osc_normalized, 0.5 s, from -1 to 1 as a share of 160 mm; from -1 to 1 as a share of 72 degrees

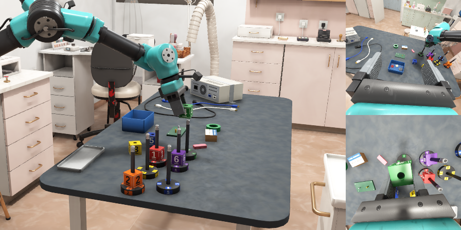R 836 -395 172, 31 -20 -93, -54 -84 1, 40. L 574 18 383, 88 -41 -22, -43 -90 -2, 94. Camera 392 -1702 563, 29 91 -29, 96 -29 3

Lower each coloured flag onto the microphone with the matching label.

[0.039, -0.021, -0.084, 0.007, 0.009, -0.001, 0.37, 0.000, 0.000, 0.000, 0.000, 0.000, 0.000, -1.00]
